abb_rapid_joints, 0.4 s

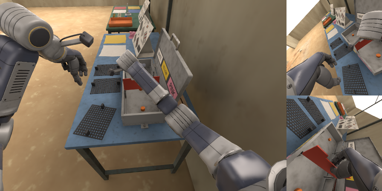R joints -8 66 -33 52 -6 -88 27, 682 -78 160, 0 -35 -94, 100 -7 3, 0, tips 14 39 124, 23 51 125, 6 53 125, -10 43 55, -22 42 51. L joints 30 81 -44 96 50 -112 40, 532 167 323, 0 0 -100, -100 0 0, 40, tips 15 -19 125, 24 -74 126, 6 -74 125, -10 -40 66, -21 -39 60. Torso joints 553. Base. Head -8 45. Camera 115 -10 616, 70 -10 -71, -14 -99 0
T_ROB_R: MoveAbsJ [-8.5,65.9,-32.7,52.0,-6.0,-88.3,26.7], vmax, fine, tool0;
T_ROB_R: g_MoveTo 0.0;
T_ROB_R: Set_thumb [14.0,38.8,123.8];
T_ROB_R: Set_index [23.4,51.2,125.4];
T_ROB_R: Set_middle [5.8,53.3,125.0];
T_ROB_R: Set_ring [-10.3,42.6,55.4];
T_ROB_R: Set_little [-22.1,42.2,50.6];
T_ROB_L: MoveAbsJ [30.0,81.4,-44.1,96.2,49.9,-111.5,40.0], vmax, fine, tool0;
T_ROB_L: g_MoveTo 40.1;
T_ROB_L: Set_thumb [14.7,-19.2,124.5];
T_ROB_L: Set_index [23.8,-74.4,125.6];
T_ROB_L: Set_middle [6.2,-74.2,125.1];
T_ROB_L: Set_ring [-9.9,-40.5,65.8];
T_ROB_L: Set_little [-21.5,-39.3,59.9];
Set_torso [552.9];
Set_base [0.0,0.0,0.0];
Set_head [-8.0,45.1];

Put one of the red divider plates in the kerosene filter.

T_ROB_R: MoveAbsJ [-8.5,64.1,-33.9,53.4,-8.8,-87.6,30.5], vmax, fine, tool0;
T_ROB_R: Set_thumb [17.9,60.5,114.6];
T_ROB_R: Set_index [20.1,38.3,119.5];
T_ROB_R: Set_middle [5.3,44.8,120.6];
T_ROB_R: Set_ring [-10.6,42.0,55.8];
T_ROB_R: Set_little [-21.7,42.2,50.5];
T_ROB_L: g_MoveTo 40.2;
T_ROB_L: Set_thumb [14.8,-18.4,124.5];
T_ROB_L: Set_middle [6.2,-74.3,125.1];
T_ROB_L: Set_little [-21.3,-39.3,60.0];
Set_base [0.1,0.0,0.0];
Set_head [-7.8,45.1];
